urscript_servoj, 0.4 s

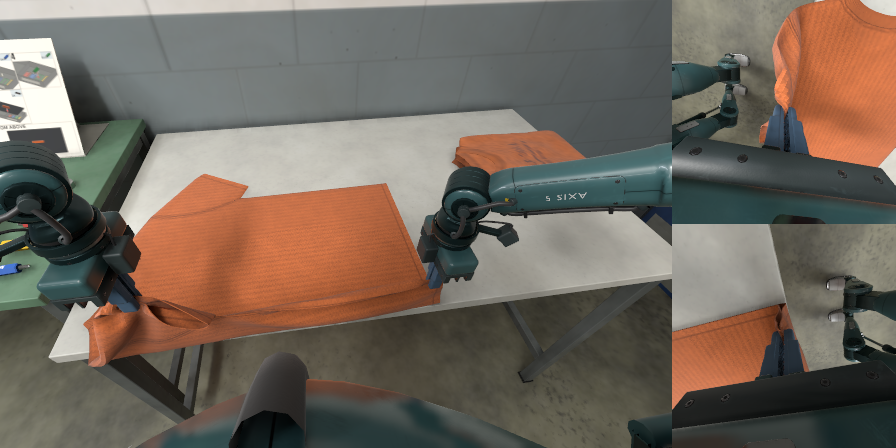R joints 93 52 -119 109 -97 64 -31, 412 -243 881, 0 0 -100, -100 1 0, 3. L joints 78 61 -82 121 -96 91 -30, 380 240 984, -1 0 -100, 100 -1 -1, 3. Torso joints 445. Base. Head -9 46. Camera 109 -12 1375, 69 -10 -72, -15 -99 0
servoj([1.6245, 0.9075, -2.0804, 1.9037, -1.6926, 1.1180, -0.5493]) # right
rq_move(247) # right
servoj([1.3567, 1.0612, -1.4228, 2.1204, -1.6724, 1.5967, -0.5257]) # left
rq_move(247) # left
set_torso([0.445])
set_base([0.000, 0.000, 0.0000])
set_head([-0.1500, 0.8001])

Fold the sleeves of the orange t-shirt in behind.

servoj([1.6264, 0.8673, -2.0836, 1.8314, -1.6559, 1.1064, -0.5894]) # right
rq_move(249) # right
servoj([1.3759, 0.9689, -1.4251, 1.9394, -1.6752, 1.6008, -0.6156]) # left
rq_move(250) # left
set_head([-0.1483, 0.8023])
